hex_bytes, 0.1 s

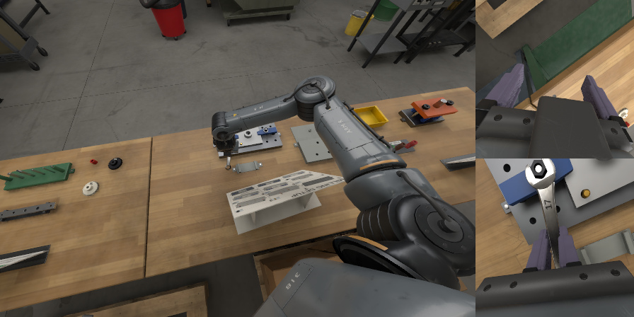R -42 702 406, 2 94 34, 100 0 -6, 17. L -458 661 -261, -34 94 5, -81 -32 50, 94. Base. Head -41 63. Camera 781, 0 89 45, 100 0 0

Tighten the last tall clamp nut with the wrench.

7FE7A38007B28008CBEBD800800800800800800000800800800800800
